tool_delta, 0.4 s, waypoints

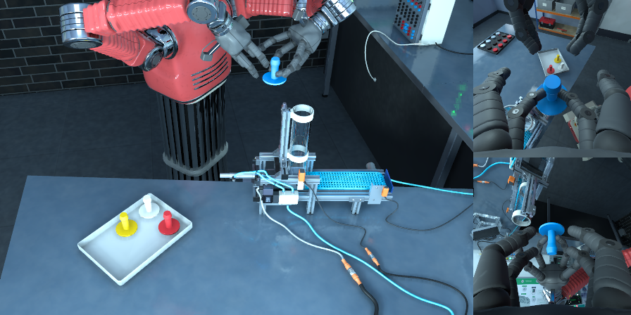R 41 600 1069, 50 82 28, -49 0 87, 46, tips 18 -31 147, 18 31 147, -18 31 147, -18 -31 147. L 100 624 1100, -74 53 -42, -50 0 87, 126, tips 18 75 146, 18 -70 148, -18 -15 149, -18 15 149. Camera 1081, 0 66 76, 100 0 0

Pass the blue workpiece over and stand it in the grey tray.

R496500506t500500500i500500499m500500499r500500499 L500500500t500499500i500500500m500513496r500487495
